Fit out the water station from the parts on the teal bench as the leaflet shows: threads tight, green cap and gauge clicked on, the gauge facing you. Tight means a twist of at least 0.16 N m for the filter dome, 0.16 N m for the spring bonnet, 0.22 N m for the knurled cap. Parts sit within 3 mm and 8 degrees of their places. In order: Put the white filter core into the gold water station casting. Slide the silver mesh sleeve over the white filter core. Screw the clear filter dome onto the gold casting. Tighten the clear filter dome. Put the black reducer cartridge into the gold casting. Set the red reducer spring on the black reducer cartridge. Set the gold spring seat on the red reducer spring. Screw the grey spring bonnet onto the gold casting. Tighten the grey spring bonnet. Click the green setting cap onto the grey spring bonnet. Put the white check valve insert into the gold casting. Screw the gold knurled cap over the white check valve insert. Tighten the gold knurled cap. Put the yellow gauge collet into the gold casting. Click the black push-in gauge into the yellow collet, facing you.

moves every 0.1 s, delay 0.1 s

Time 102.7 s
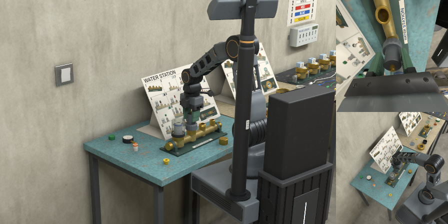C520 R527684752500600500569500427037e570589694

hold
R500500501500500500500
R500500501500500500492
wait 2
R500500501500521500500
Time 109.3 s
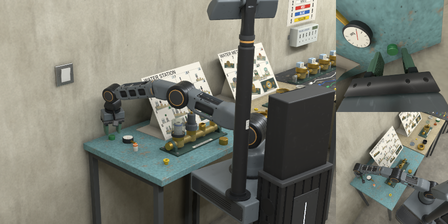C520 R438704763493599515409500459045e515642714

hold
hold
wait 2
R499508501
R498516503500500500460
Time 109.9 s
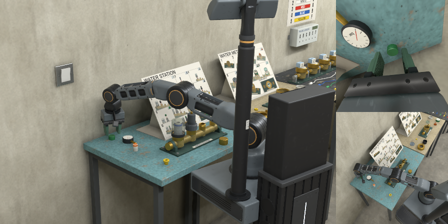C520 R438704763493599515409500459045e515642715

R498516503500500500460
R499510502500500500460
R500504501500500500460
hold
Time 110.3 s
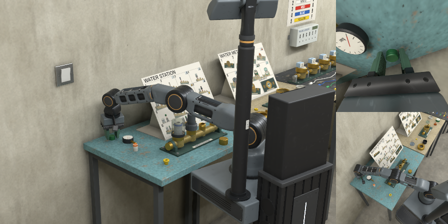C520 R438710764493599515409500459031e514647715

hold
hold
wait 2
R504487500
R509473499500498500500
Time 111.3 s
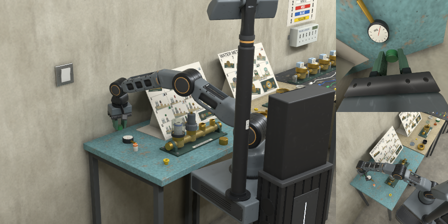C520 R449696762495599513412502453029e521629714

R549477494496492497500
R550479494497492497500
R549481493497492498500
R549482493498493499500
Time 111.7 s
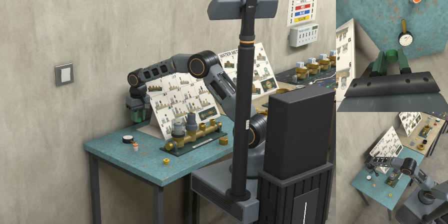C520 R471686759497600508419502442029e536610710

R550481494499494500500
R550481494499494501500
R548482494500494502500
R549481495501495502500
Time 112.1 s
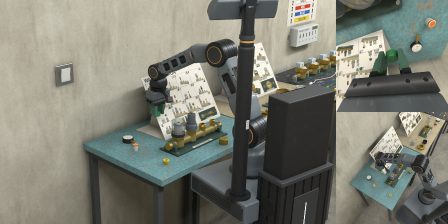C520 R492678756495600506425500434029e552597703

R549481495502496503500
R548482495503496503500
R548484495504497503500
R545487496505498503500
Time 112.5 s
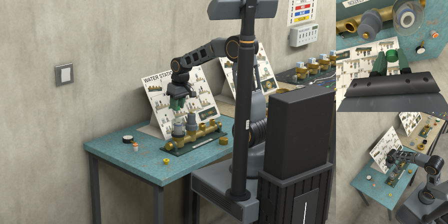C520 R514670754489599510429499429029e569589692

R534494497
R522501498
R511505500499500499500
R504505500
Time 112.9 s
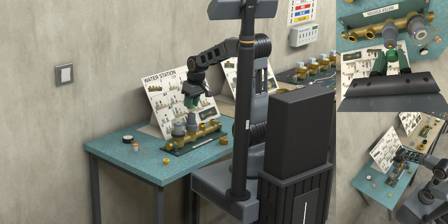C520 R527668752487598513430500428029e579587682

R501503500499500499500
hold
hold
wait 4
R500504500
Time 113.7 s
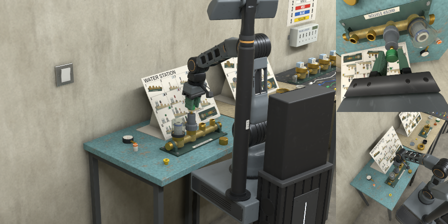C520 R527669752488599512430500428029e578587683

R500507499
R500509499
R500509499
R500508500
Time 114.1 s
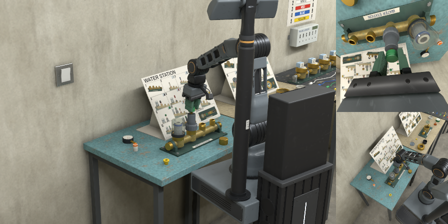C520 R527672752488599512430500428029e578587683

R500506500
R500503500
hold
hold
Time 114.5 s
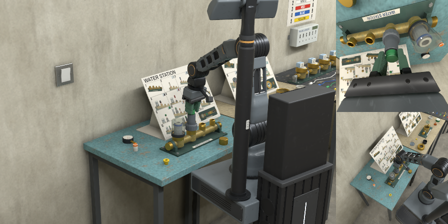C520 R527674752488599512430500428029e577587684

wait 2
R500504500
R500507500
R500509500500500500500
R500511500
hold
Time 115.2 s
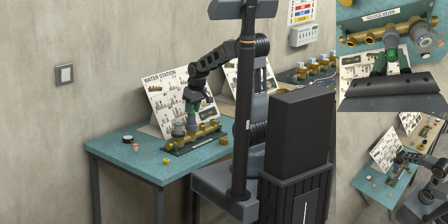C520 R528674752487598513430500428029e577587684

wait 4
R500507500
R500504500
R500501500
R500499500
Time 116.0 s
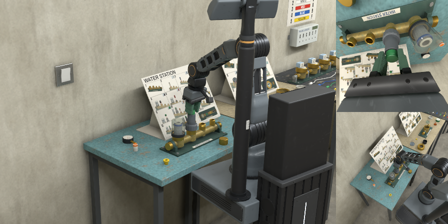C520 R528674752487598512430500428029e577587684

R500498500
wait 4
R500500500
hold
hold
hold
R500500500500500500512
hold
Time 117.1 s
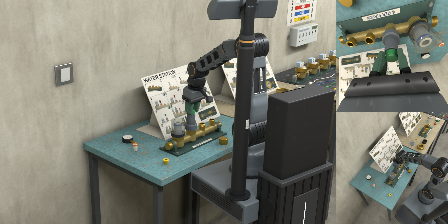C520 R528674752488599512430500428029e577587684

hold
hold
hold
hold
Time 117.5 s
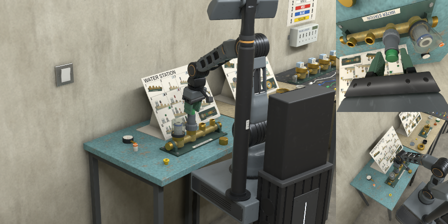C520 R528674752488599512430500428041e577587684

R499495500501500501500
R497483500504499503500
R488478497505495503497
R472486491503488501500
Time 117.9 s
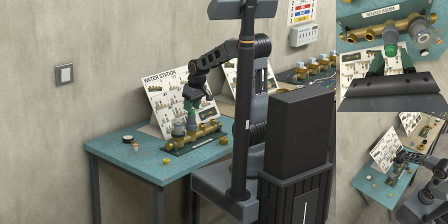C520 R526670752485598515431501427041e579587682

R457499487501483499500
R452510485499482497500
R452516484497482495500
R453520484497482495500
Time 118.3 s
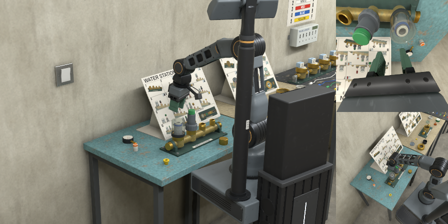C520 R508670746485598512452503413038e574588686

R453522485497483496500
R453524485498484496500
R454525485498485496500
R456527486498486496500
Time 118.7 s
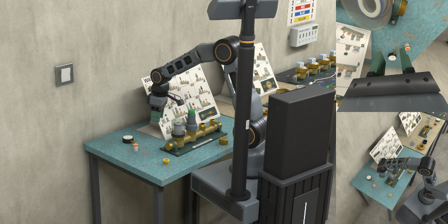C520 R487680740490599505475503403038e558592694

R459530487499488496500
R462534488499489496500
R470533490498491496500
R482527494498495497500
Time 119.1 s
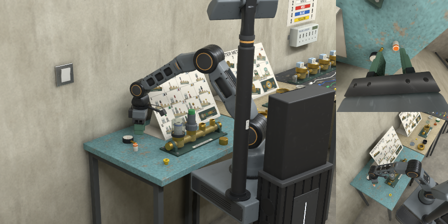C520 R469695733498600502495501400038e537604700

R492520497499498498500
R498513499499499499500
R500507500
R500503500
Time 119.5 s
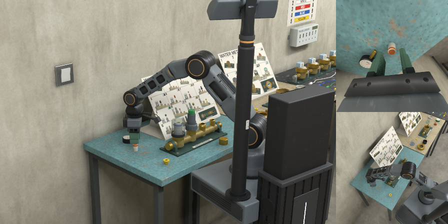C520 R467701733500600500497500400038e533608701

R500501500
hold
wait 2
R501507500
R501513500500500500477
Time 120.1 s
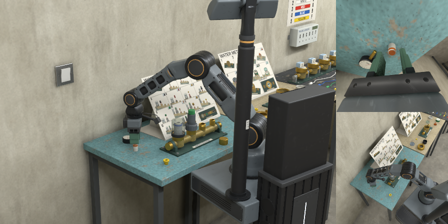C520 R466701733500600500497500400038e533608701

R501513500
R501508500
R500503500
R500501500
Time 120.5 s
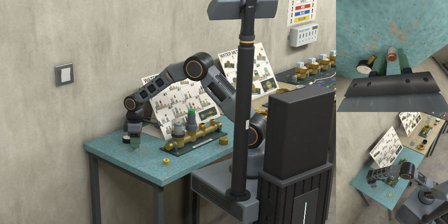C520 R467706733500600500497500400026e531610702

hold
hold
R500500500500500499493
R500500500500500499504
R500501500500500500500
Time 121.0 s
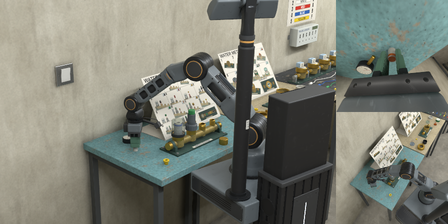C520 R467706733500600500497500400020e531610702

hold
hold
R501485501
R503469504
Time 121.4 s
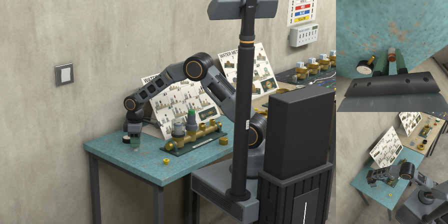C520 R467706733500600500497500400020e531610702

R511459514500499500500
R518460524500498500500
R524468533500498500500
R528477538500498500500
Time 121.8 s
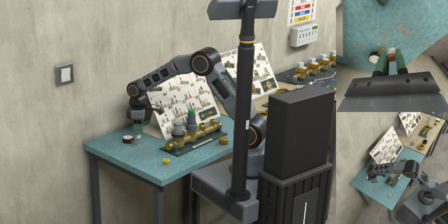C520 R471691739500600500498500400020e538604702

R532482541500498500500
R535486541500498499500
R538487536500497499500
R542487532501497500500
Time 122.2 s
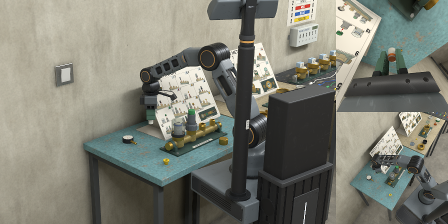C520 R487682758500600499502499400020e549600707

R546487524501497500500
R549487517500497500500
R551488509500497499500
R553488503500497499500
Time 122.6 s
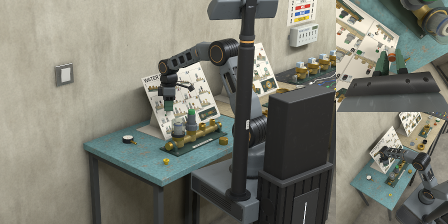C520 R505676767499600500506500400020e557596707

R554491498
R552498496500498499500
R547511496500497499500
R540522497
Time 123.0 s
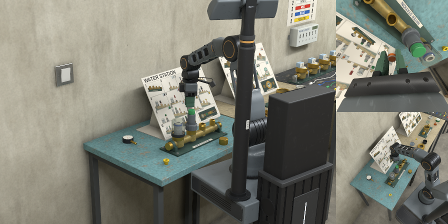C520 R529673767500600500510500401020e569591700

R525525498500499500500
R511522498
R502516499
R500509500
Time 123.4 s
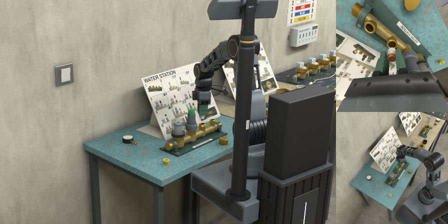C520 R541683766500600500512500401020e572590699

R500504500
hold
hold
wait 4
R500504500
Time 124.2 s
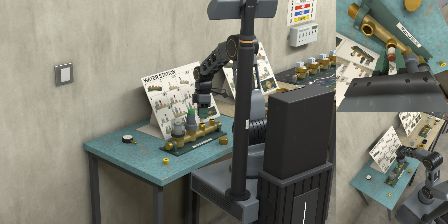C520 R541685766500600500512500401020e571591700

R500510500
R500515500
R500517500
R500515500
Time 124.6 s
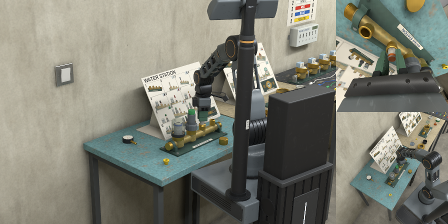C520 R541690766500600500512500401020e570591702

R500511500
R500506500
hold
hold
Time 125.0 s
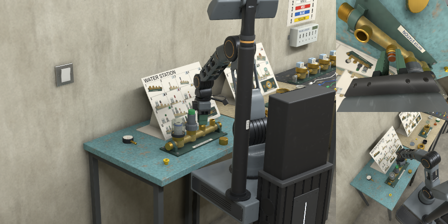C520 R541693766500600500512500401020e569592705

hold
hold
R500500500
hold
hold
hold
R500500500500500500512
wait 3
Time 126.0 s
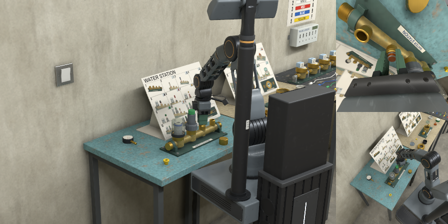C520 R541693766500600500512500401020e569592704

hold
hold
R501497500
R502490499500501500500
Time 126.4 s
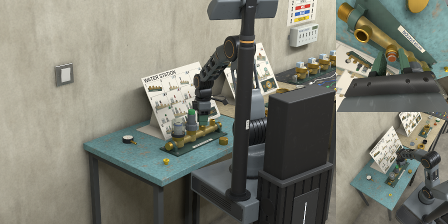C520 R541693766500600500512500401032e569592704

R508487495500505500526
R521491488500511500500
R532498482500517500500
R538505478500521500500
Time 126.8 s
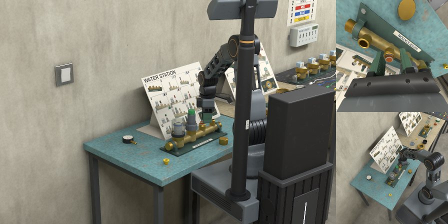C520 R547689762500600500501500400042e572590699

R538512478500521499500
R532521481500517499500
R522525487500512500500
R511523494499506500500
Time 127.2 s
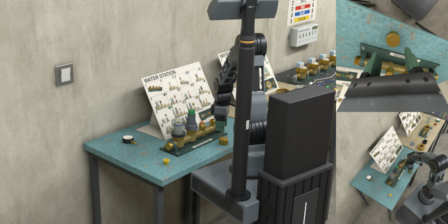C520 R562696753500600500473500404058e577588693

R504517498
R501510500
R501505499
R500502500501501500500
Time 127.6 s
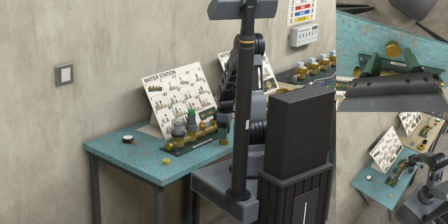C520 R564702752500600500470500405058e577589697

hold
R500500500500500500500
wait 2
R500508499
R500516498500500500473
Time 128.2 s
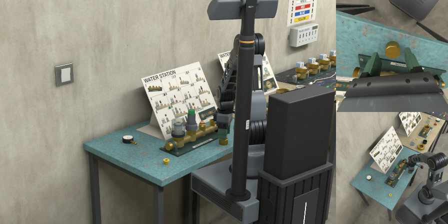C520 R564703752500600500469500405058e577589697

R500515499
R500510500
hold
R500501500
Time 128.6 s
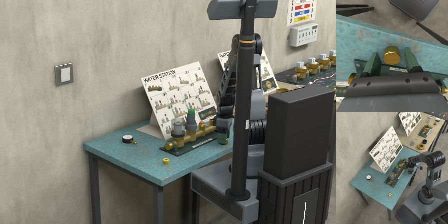C520 R564709752500600500469500405055e576591702

hold
hold
hold
hold
R499485500
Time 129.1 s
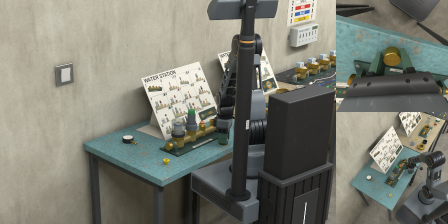C520 R564709752500600500469500405039e575591702

R497469502500498500500
R491458505500495500500
R483455510499491500500
R473459516500486500500
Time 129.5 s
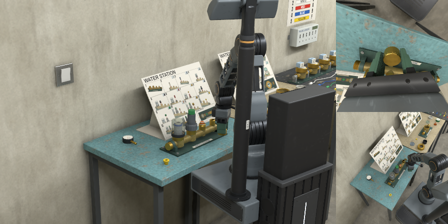C520 R560692754500600500476500403039e578588692

R466467520500482500500
R464478522500480500500
R465487522500481500500
R474499516500486500500
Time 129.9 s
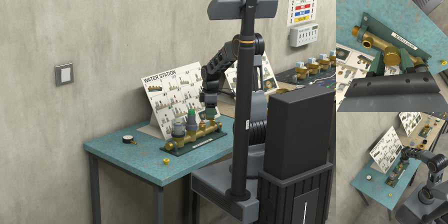C520 R546682762501600500502500400039e575589694

R485508509500492501500
R495510504
R499508501500499500500
hold
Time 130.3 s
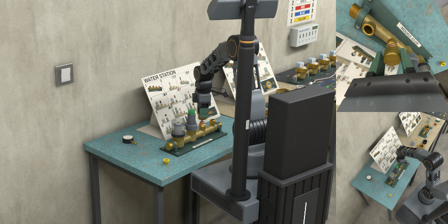C520 R541685766500600500512500401039e571591700

hold
hold
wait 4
R500504500
R500508500
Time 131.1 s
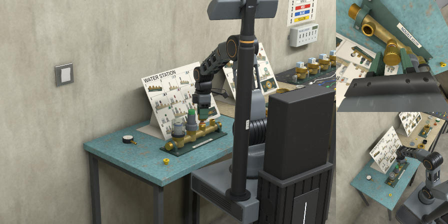C520 R541685766500600500512500401039e571591701

R501511500
R501512500
R500511500
R500509500
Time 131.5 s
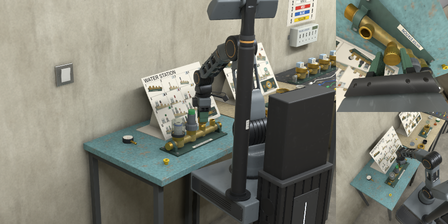C520 R541690766500600500512500401039e570592703

hold
hold
hold
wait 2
R500501500500507500500
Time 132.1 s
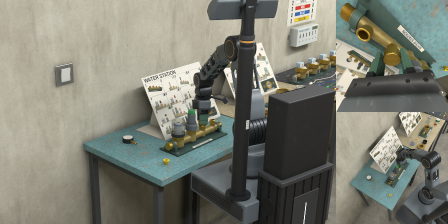C520 R541692766500600500512500401039e569592704

R500501500500515500500
R500501500500527500500
R500501500500538500500
R500501500500543500500
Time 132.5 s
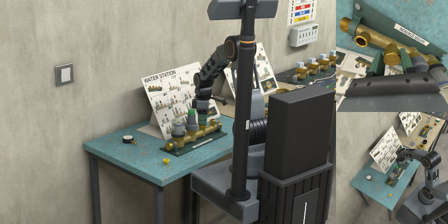C520 R541692766500600500474500403039e569592704

R500501500500545500500
R500501501500544500500
R500501501500544500500
R500501501500544500500
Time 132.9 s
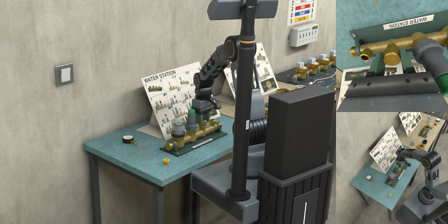C520 R541692766500600500425500434039e569592704

R500501501500543500510
R500501501500537500509
R500501501500529500500
R500501501500516500500
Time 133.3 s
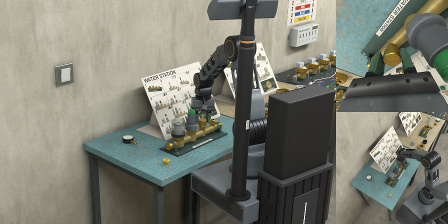C520 R541692766500600500401500486046e569592704

R500500500
hold
hold
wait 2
R500500500500480500500
